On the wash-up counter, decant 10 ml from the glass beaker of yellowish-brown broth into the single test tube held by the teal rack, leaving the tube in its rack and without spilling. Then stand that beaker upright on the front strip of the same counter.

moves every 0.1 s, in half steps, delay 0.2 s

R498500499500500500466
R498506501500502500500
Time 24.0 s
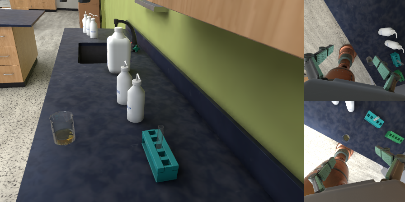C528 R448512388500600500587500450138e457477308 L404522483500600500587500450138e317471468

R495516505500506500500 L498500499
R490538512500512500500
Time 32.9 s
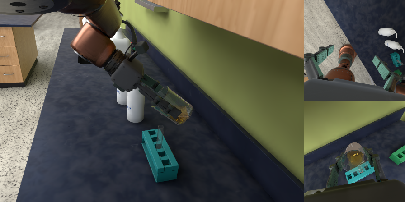C528 R518575385582558500500500400068e465495309 L404523482500600500587500450138e317471468

hold
hold
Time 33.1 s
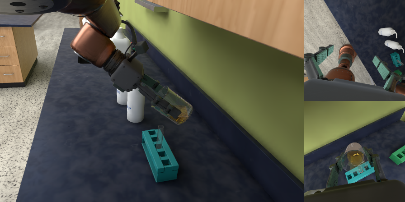C528 R518575385582558500500500400068e465495309 L404523483500600500587500450138e317471468

hold
hold
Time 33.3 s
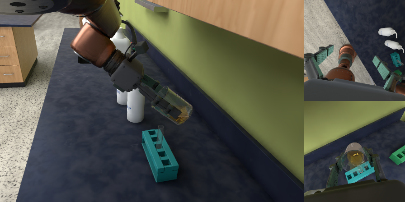C528 R518575385582558500500500400068e465495309 L404523482500600500587500450138e317471468

hold
R500500500501500498500
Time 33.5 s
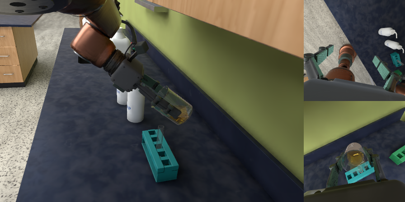C528 R518575385582558500500500400068e465495309 L404523483500600500587500450138e317471468

R502504501
R506510500501500496500
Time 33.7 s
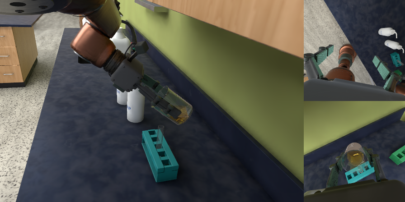C528 R518575385582558500500500400068e465495309 L404523483500600500587500450138e317471468

R511514499500500494500
R515520498500500492500
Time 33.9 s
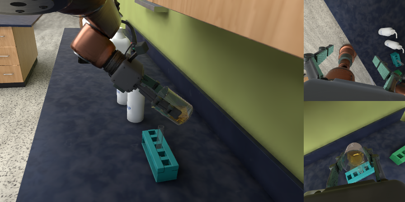C528 R519575385582557500500500400068e466495309 L404523482500600500587500450138e317471468

R519526499499500489500
R521528500501500490500
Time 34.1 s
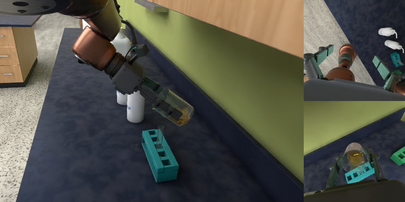C528 R520577385583555500500500400068e466496311 L404523483500600500587500450138e317471468

R519530499501498490500
R515526500501498490500
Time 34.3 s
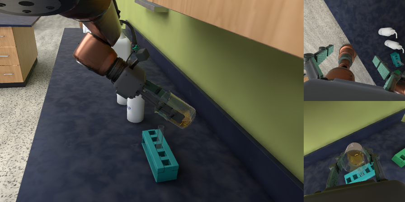C528 R522580385585552499499500400068e467496314 L404523482500600500587500450138e317471468

R511520499501500490500
R506514500500500492500
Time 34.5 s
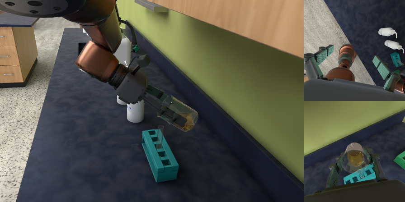C528 R524582385587550500500500400068e468496316 L404523483500600500587500450138e317471468

R504510499500500492500
R502510499498500491500
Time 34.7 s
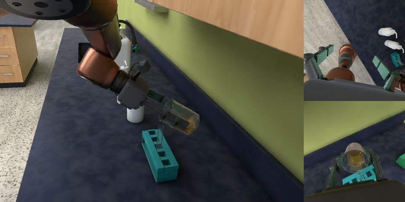C528 R525584385588547500500500400068e469497318 L404523482500600500587500450138e317471468

R501508498500500492500
R500504500500500494500
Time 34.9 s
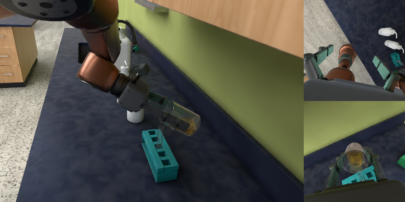C528 R525585385589545500500500400068e469497320 L404523483500600500587500450138e317471468

R498504499499500496500
hold
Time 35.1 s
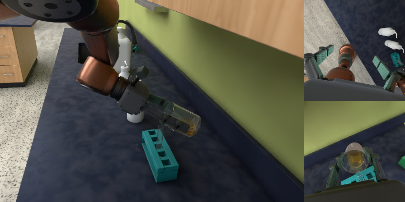C528 R526586385590543500500500400068e470498322 L404523483500600500587500450138e317471468

hold
R500498500501500498500
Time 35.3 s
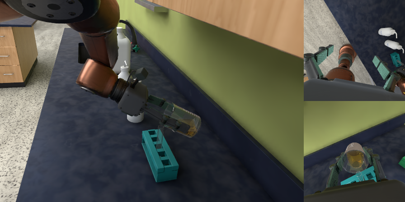C528 R526587385591542500500500400068e470498323 L404523483500600500587500450138e317471468

hold
hold
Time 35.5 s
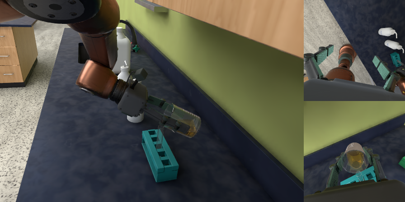C528 R526587385591541500500500400068e470498323 L404523483500600500587500450138e317471468

hold
hold
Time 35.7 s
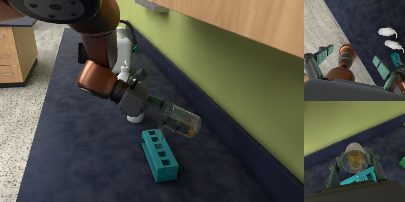C528 R526587385591541500500500400068e470498323 L404523483500600500587500450138e317471468

hold
hold
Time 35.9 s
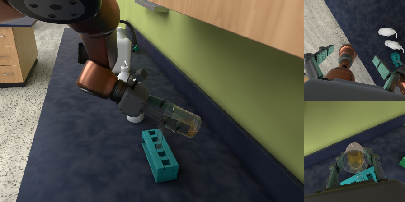C528 R526587385591541500500500400068e470498323 L404523483500600500587500450138e317471468

hold
hold
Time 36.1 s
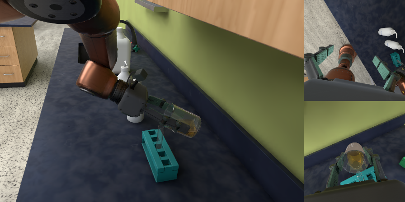C528 R526587385591541500500500400068e470498323 L404523483500600500587500450138e317471468

hold
hold
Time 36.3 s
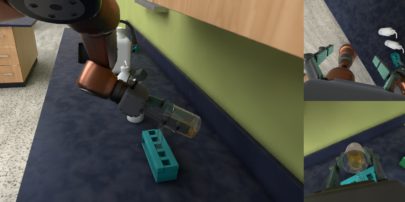C528 R526587385591541500500500400068e470498323 L404523483500600500587500450138e317471468

R498500499
hold
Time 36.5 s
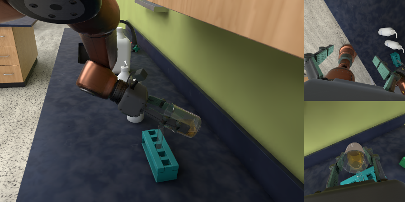C528 R526587385591541500500500400068e470498323 L404523483500600500587500450138e317471468

R498500499499500498500
R498500501
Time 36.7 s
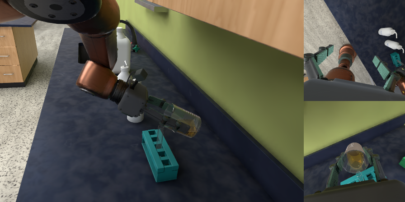C528 R526587385591541500500500400068e470498323 L404523483500600500587500450138e317471468

R498502501501500496500
R498502501501500496500
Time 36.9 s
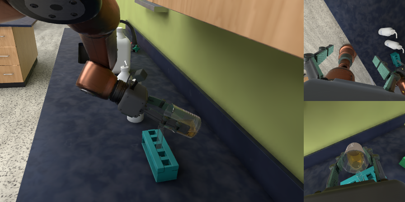C528 R526587385592540500500500400068e470498324 L404523482500600500587500450138e317471468

hold
R498500499
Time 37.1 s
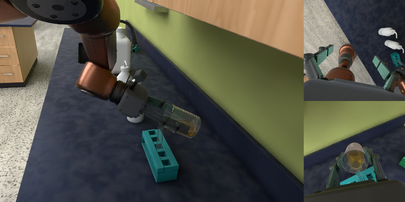C528 R526587385592539500500500400068e471499324 L404523483500600500587500450138e317471468

R498500499501500498500
hold
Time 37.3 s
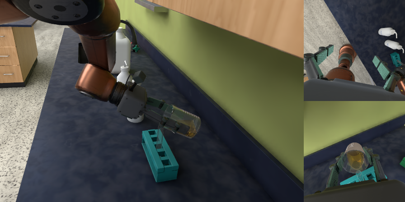C528 R526588385592539500500500400068e471499325 L404523483500600500587500450138e317471468

R498498499499500496500
hold
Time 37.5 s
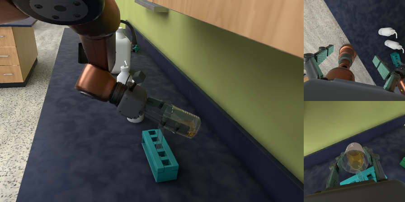C528 R526588385592538500500500400068e471499325 L404523482500600500587500450138e317471468

hold
hold
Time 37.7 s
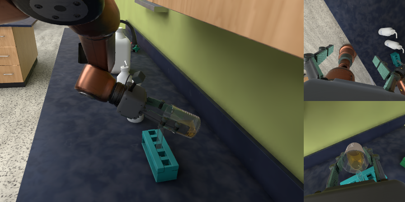C528 R525588385593537500500500400068e471499325 L404523482500600500587500450138e317471468

R498500499501500498500
hold
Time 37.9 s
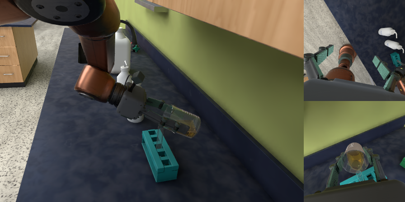C528 R525588385593537500500500400068e471499326 L404523483500600500587500450138e317471468

hold
hold
